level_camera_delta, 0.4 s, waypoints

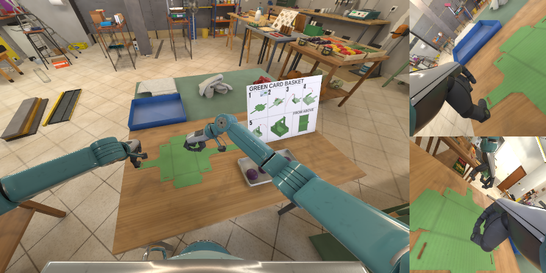R -55 519 377, -15 99 2, -98 -15 13, 0, tips 17 40 106, 19 51 108, 6 44 68. L -287 514 334, 0 100 0, 24 0 -97, 29, tips 16 -16 107, 16 -77 107, 6 -44 74. Base. Head 0 48. Camera 1390, 0 74 67, 100 0 0

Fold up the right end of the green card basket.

R488552502499497492500t500502499i500498499m500500500 L490529497500500500501t500500500i500500500m500500500 E500499
